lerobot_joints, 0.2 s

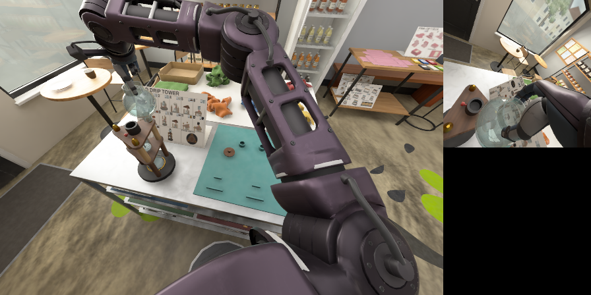R joints 112 14 -99 69 83 -70 51, 626 10 1266, 0 0 -100, 99 13 0, 51, tips 12 8 105, 19 71 105, 5 72 105, -9 36 47, -19 35 42. Torso joints 791. Base. Head -28 52. Camera 120 -37 1506, 55 -29 -78, -46 -89 0
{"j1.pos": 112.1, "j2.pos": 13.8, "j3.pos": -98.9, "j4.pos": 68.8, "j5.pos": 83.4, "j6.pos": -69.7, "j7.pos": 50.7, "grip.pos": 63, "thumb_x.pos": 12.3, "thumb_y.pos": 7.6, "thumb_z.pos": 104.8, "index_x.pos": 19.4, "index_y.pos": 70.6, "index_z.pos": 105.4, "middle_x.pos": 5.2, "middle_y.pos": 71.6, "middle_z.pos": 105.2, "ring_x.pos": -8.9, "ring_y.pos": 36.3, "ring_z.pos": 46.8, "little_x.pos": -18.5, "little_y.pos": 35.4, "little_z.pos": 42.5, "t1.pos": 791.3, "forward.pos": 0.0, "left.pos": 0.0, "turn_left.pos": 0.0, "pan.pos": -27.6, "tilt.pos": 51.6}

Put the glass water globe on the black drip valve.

{"j1.pos": 111.4, "j2.pos": 5.3, "j3.pos": -95.9, "j4.pos": 55.8, "j5.pos": 85.6, "j6.pos": -70.0, "j7.pos": 41.4, "grip.pos": 45, "thumb_x.pos": 13.0, "thumb_y.pos": 29.6, "thumb_z.pos": 101.8, "index_x.pos": 18.7, "index_y.pos": 60.5, "index_z.pos": 104.6, "middle_x.pos": 4.9, "middle_y.pos": 59.9, "middle_z.pos": 103.1, "ring_x.pos": -9.1, "ring_y.pos": 36.5, "ring_z.pos": 46.8, "little_x.pos": -18.2, "little_y.pos": 35.4, "little_z.pos": 42.5, "t1.pos": 791.4, "forward.pos": 0.0, "left.pos": 0.0, "turn_left.pos": 0.0, "pan.pos": -27.6, "tilt.pos": 51.6}
